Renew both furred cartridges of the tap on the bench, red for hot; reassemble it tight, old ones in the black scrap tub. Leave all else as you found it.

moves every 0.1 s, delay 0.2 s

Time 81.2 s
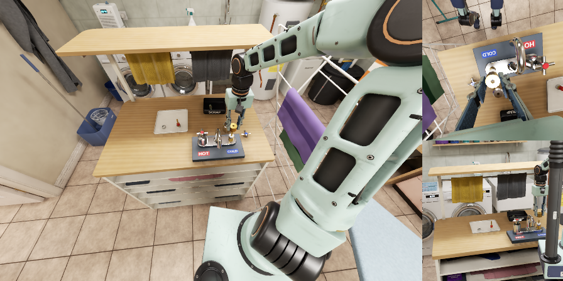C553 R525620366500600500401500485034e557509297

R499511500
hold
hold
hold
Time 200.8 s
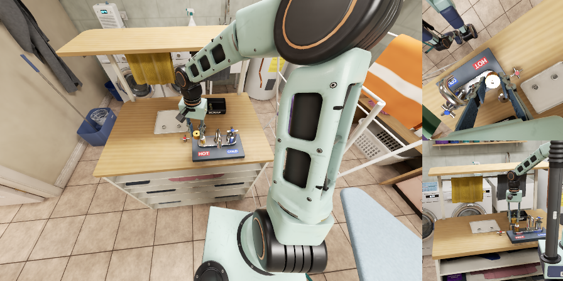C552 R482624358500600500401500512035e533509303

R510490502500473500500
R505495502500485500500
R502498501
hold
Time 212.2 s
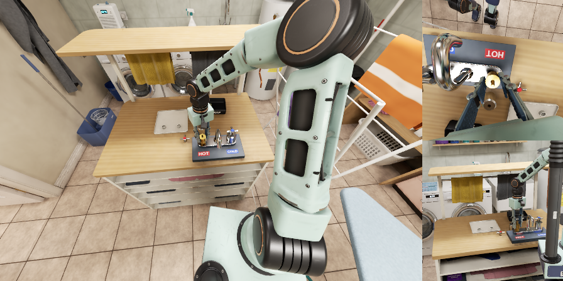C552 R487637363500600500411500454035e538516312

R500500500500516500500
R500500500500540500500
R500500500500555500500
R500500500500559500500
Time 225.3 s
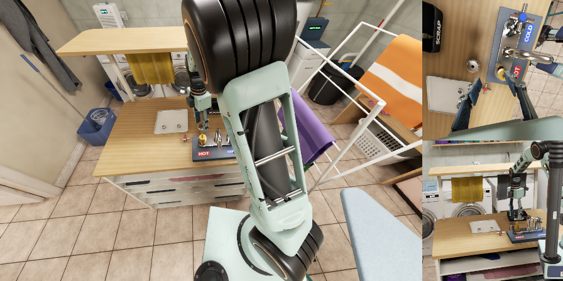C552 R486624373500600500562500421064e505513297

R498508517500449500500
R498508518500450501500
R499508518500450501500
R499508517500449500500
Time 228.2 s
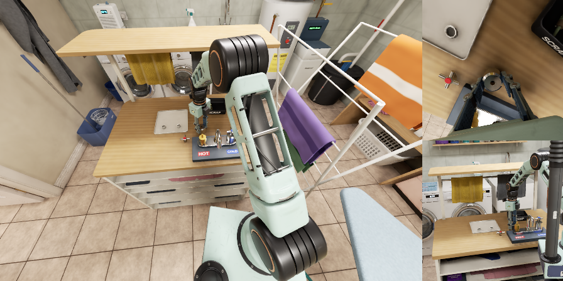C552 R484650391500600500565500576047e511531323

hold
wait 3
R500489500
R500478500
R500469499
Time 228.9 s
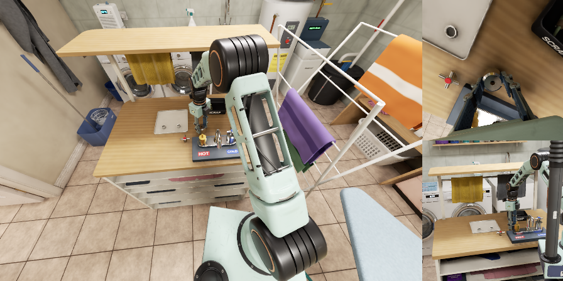C552 R484650391500600500565500576047e511531323

R501464496
R501463489
R502465480
R503469469
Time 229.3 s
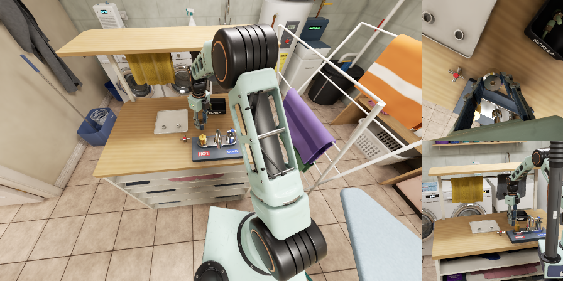C553 R485638390500600500565500576047e513525318

R504472461
R504475457
R503479459
R502490469
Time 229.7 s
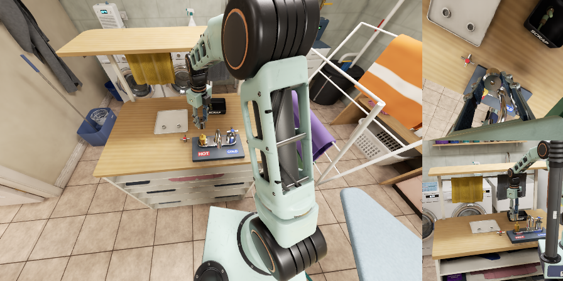C552 R486624377500600501565499576047e517513305

R502502480
R501506491
hold
hold
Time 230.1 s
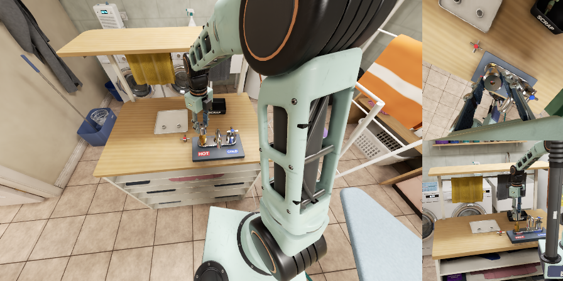C552 R487619364500600501565500576047e520506294

hold
R501507500
R501514500
R500521501
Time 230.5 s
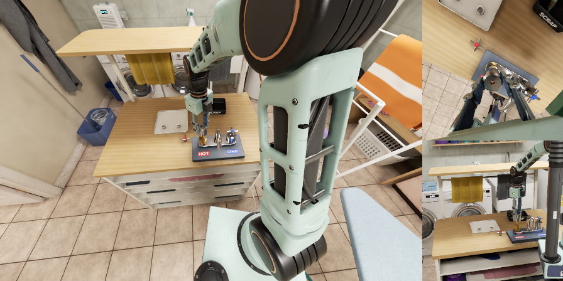C552 R487620363500600500565500576047e520506294

R500523501
R500521500
R500517499
R500509500
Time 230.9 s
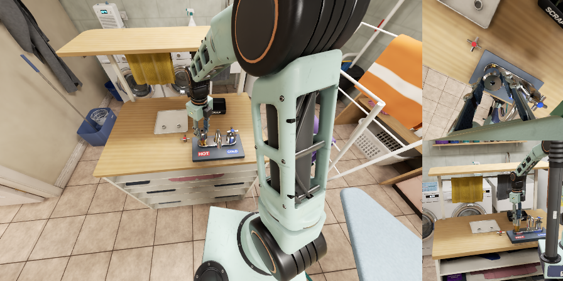C552 R487628363500600500565500576047e518509298

hold
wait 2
R500501500
R500504500
R500506500
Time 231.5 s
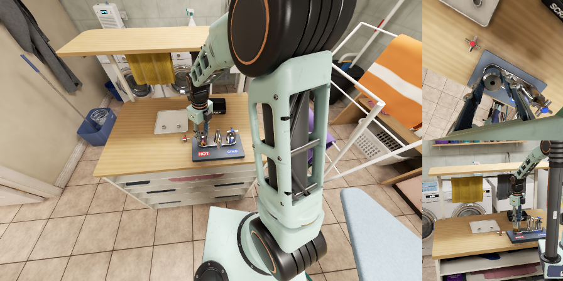C552 R487633363500600500565500576047e517510300

R500505500
R500505499
R500505499
R500506500
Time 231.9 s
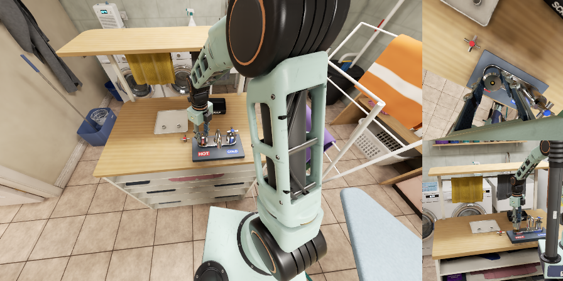C552 R487635363500600500565500576047e517511301

R500505501
R500506500
R500505500
R500505500
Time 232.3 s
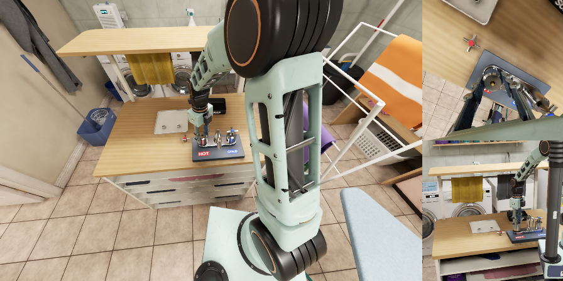C552 R487637363500600500565500576047e517511302

R500505500
R500505500
R500500500
hold
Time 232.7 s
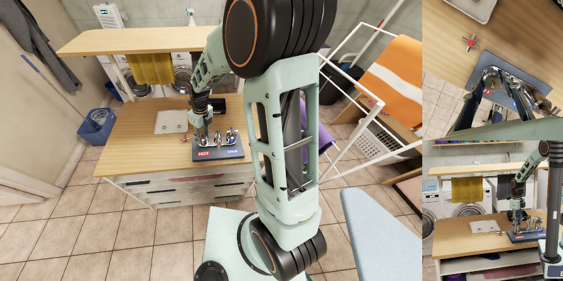C552 R487639363500600500565500576047e516512303

hold
hold
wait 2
R500500500500500500516
hold
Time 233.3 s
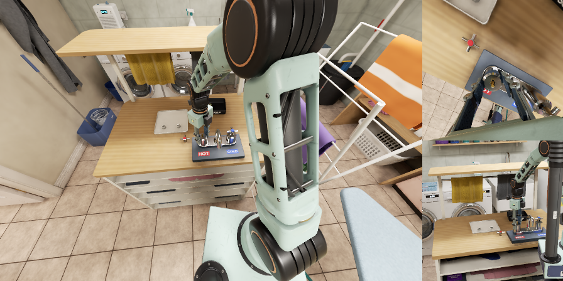C552 R487639363500600500565500576047e516512303

hold
hold
hold
hold
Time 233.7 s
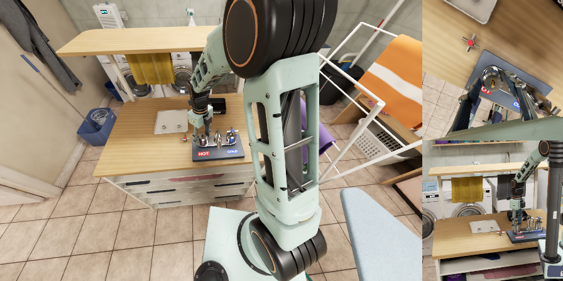C552 R487639363500600500565500576063e516512303

R500490500
R500478500
R500465500
R497462501500500500493
R485474506
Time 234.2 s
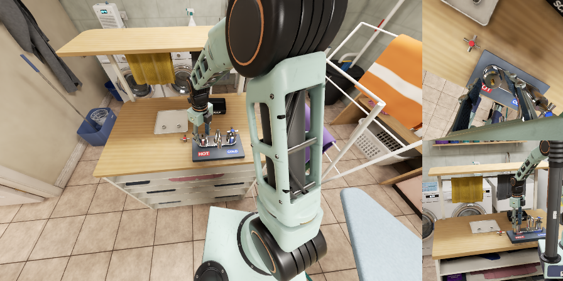C552 R487634363500600500565500576063e517510300

R473493510
R466515513
R464528514
R464534514
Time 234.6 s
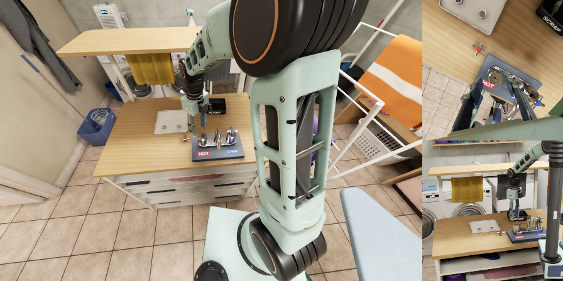C552 R481623366500600500565500576056e517509298

R466533513
R473526510
R481518508
R490509504
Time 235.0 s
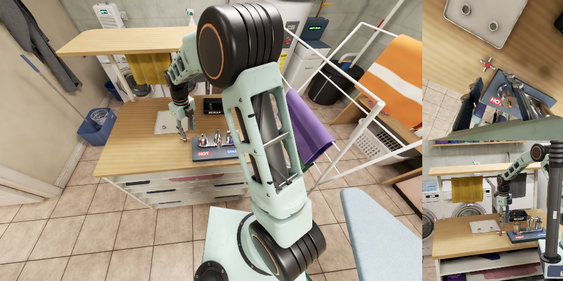C552 R468634371500600499565500576056e507520309

hold
hold
hold
R501507500500501500500
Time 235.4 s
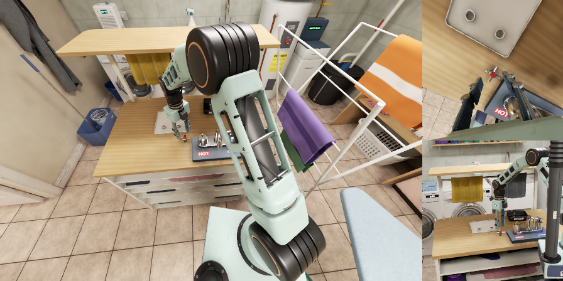C552 R461641373500600500565500576056e503524312

R501514500500502500500
R501521500
R500522500
R501521500
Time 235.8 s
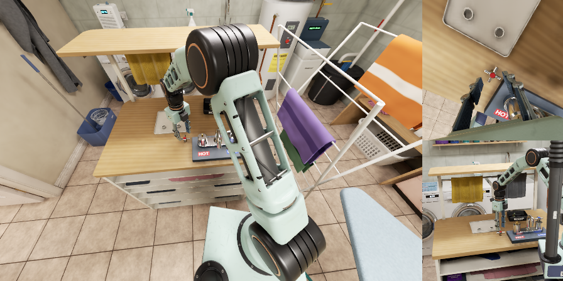C552 R461644373500600500566500575056e502525313

R500516500
R500509500
R500503500
hold
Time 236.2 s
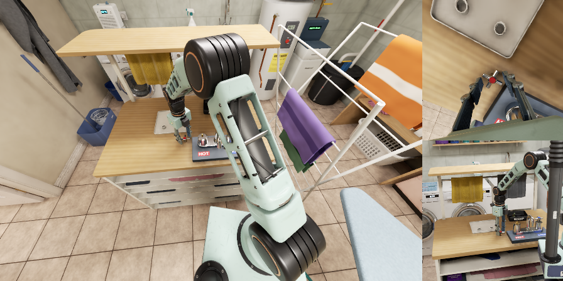C552 R461653373500600500566500575056e501529316

hold
R500500500500500500460
R500500500500500500460
R500500500500500500460
R500500500500500500460
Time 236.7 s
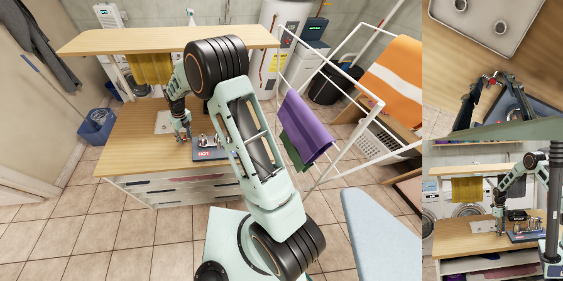C552 R461653373500600500566500575054e501529316

R500500500500500500490
R500500500500500500490
R500500500500500500490
hold
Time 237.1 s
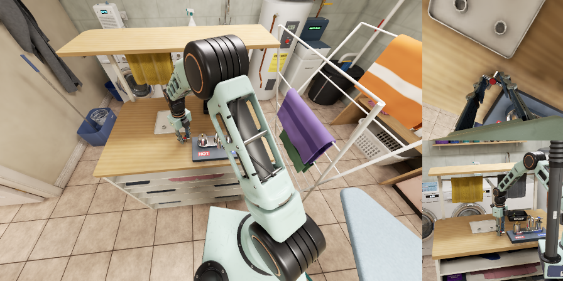C552 R461653373500600500566500575038e501529316

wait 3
R500489500
R500478500
R501468499
R503464498
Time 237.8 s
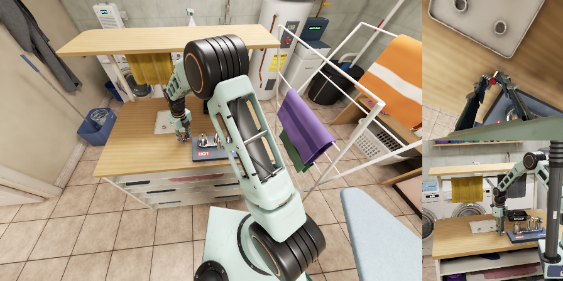C553 R461652373500600500566500575037e501529315

R511462496
R520464493
R530469489
R536473485499499500500
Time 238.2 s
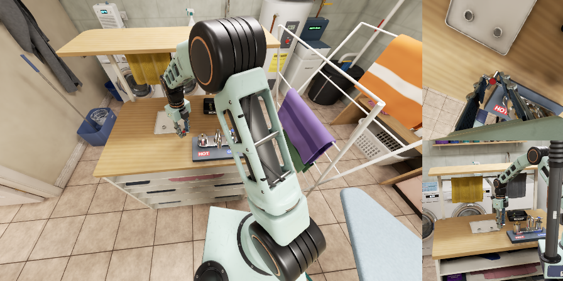C552 R463637372500600501566500575037e505521310

R541474483
R539478484
R530490488
R518502493
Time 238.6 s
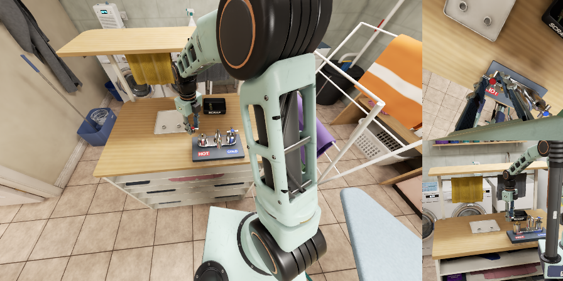C552 R478625367499600501565500576037e516511300

R508505498
hold
hold
hold
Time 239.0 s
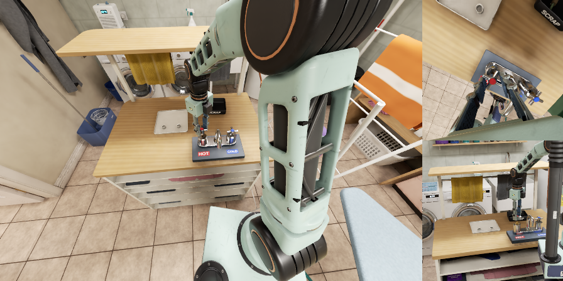C553 R487623363500600500565500576037e520507296

R499505500
R500509500
R500507500
hold
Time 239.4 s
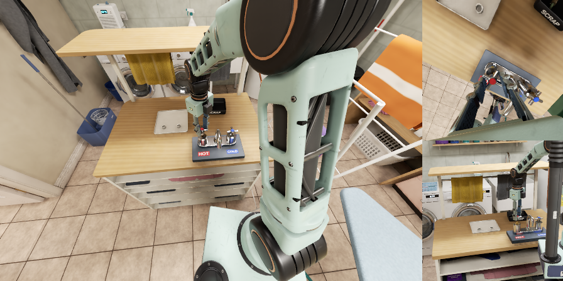C552 R487623363500600500565500576037e520507296

hold
R500500500
R500502500
R500505500
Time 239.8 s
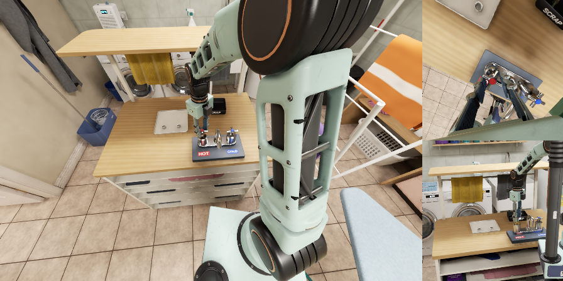C552 R487625363500600500565500576037e520508297

R500506500
R500506500
R500505500
R500505500
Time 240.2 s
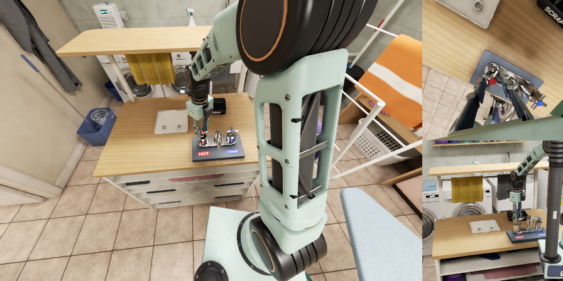C552 R487627363500600500565500576037e520508298

R500505500
R500506500
R500508500
R500510500
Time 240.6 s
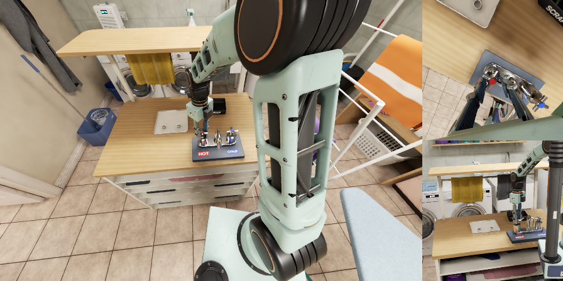C552 R487629363500600500565500576037e519509299

R500513500
R500515500
R500517500
R500519500
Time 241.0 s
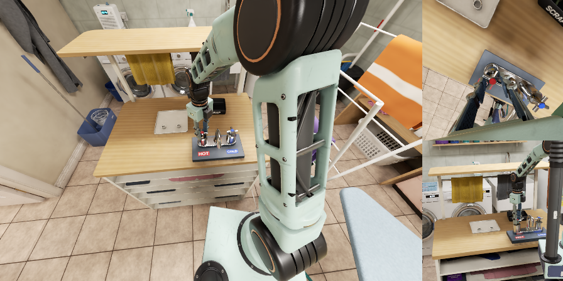C552 R487629364500600501565500576037e519509300

R500501501
hold
hold
hold
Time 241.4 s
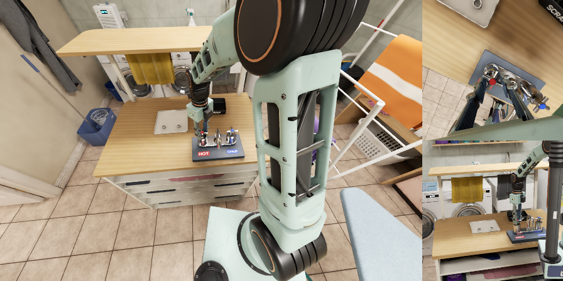C553 R488630363500600500565500576037e519509299

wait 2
R500497500
R500495500
R500495500500499500500
hold
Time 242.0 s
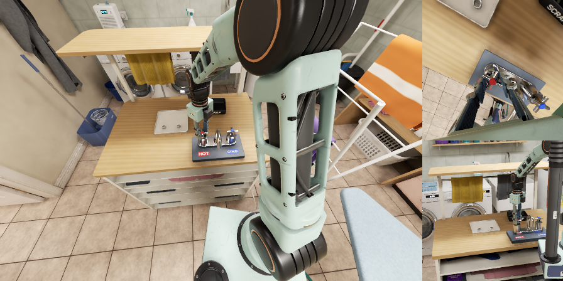C553 R487630363500600500565500576037e519509299

hold
R500499499500500500500
hold
hold
hold
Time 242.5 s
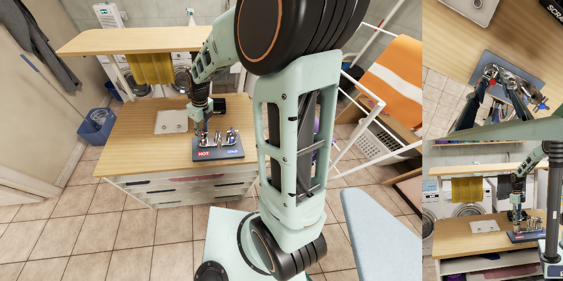C553 R487630363500600500565500576037e519509299

R500500500
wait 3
R500500500500500500519
hold
hold
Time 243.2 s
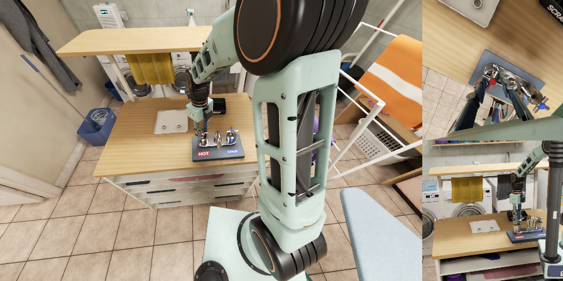C552 R487630363500600500565500576037e519509299

hold
hold
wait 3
R500487500
R500473500
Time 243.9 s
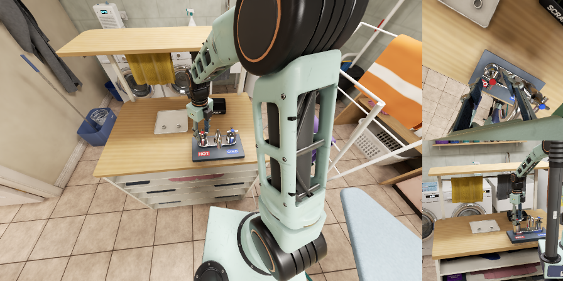C552 R487630363500600500565500576056e519509299

R500461499
R501456496500500500540
R505456487500500500540
R511462475499500500540
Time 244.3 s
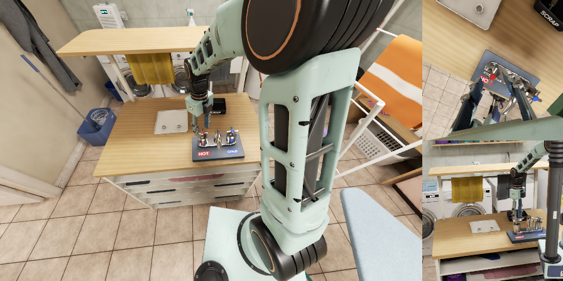C552 R487620363500600500565500576056e521506295

R515473465499500500537
R516482461
R514489466
R510493476
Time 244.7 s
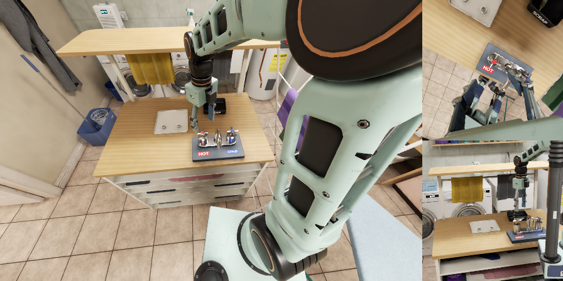C552 R492603353499600500565500576089e527500280

R505497488
R502500496
hold
R500500500
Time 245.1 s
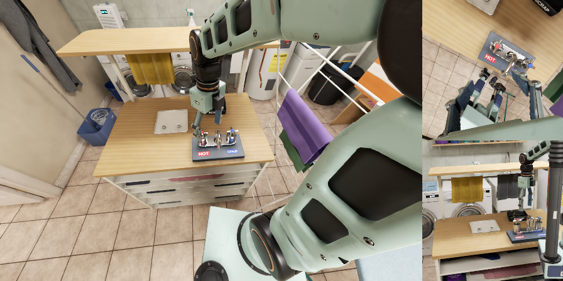C552 R496600343499600500565500576100e531497269

hold
hold
hold
hold
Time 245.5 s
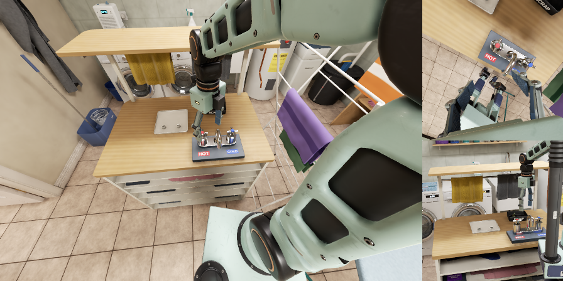C552 R496600342500600500565500576100e531497269

hold
hold
hold
hold
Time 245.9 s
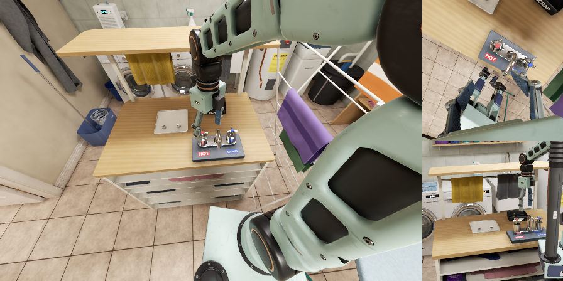C552 R496600342500600500565500576100e531497269

hold
hold
hold
hold
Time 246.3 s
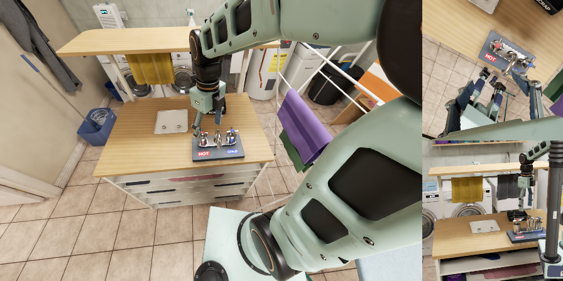C552 R496600342500600500565500576100e531497269

done
